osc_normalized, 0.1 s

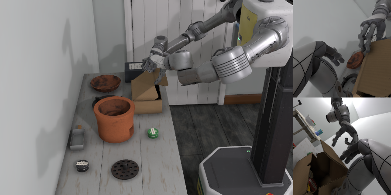R 567 -80 142, 43 63 -65, -5 73 68, 75, tips 11 6 134, 25 97 135, 7 96 135, -11 43 71. L 578 75 198, 37 -26 -89, -55 72 -43, 75, tips 11 -5 134, 25 -96 135, 7 -97 135, -11 -43 71. Base. Camera 657 1444 912, -3 -85 -52, -100 5 -2

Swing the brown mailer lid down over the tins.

[0.000, 0.000, 0.000, 0.000, 0.000, 0.000, -0.42, 0.000, 0.000, 0.000, 0.000, 0.000, 0.000, 0.000, 0.000, 0.000, 0.000, 0.000, 0.000, 0.004, -0.023, 0.006, 0.035, 0.058, 0.092, -0.45, 0.000, 0.000, 0.000, 0.000, 0.000, 0.000, 0.000, 0.000, 0.000, 0.000, 0.000, 0.000, 0.000, 0.000, 0.000]
